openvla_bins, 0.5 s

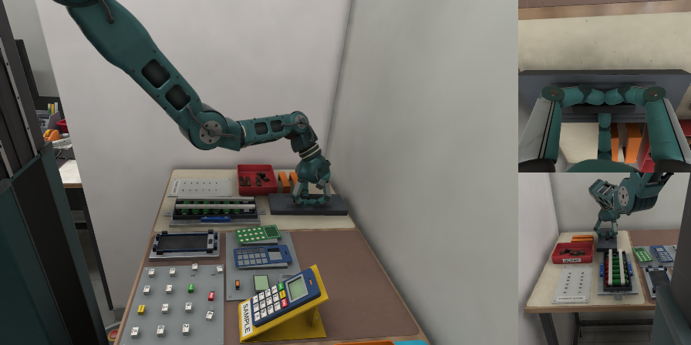R 145 95 895, -6 88 46, -89 -25 37, 11, tips 0 -9 136, 7 4 136, -21 12 136. Base. Camera 496, 5 -88 -46

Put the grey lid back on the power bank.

128 123 125 128 128 128 0 128 134 124 122 125 122 135 124 122 128 128 128
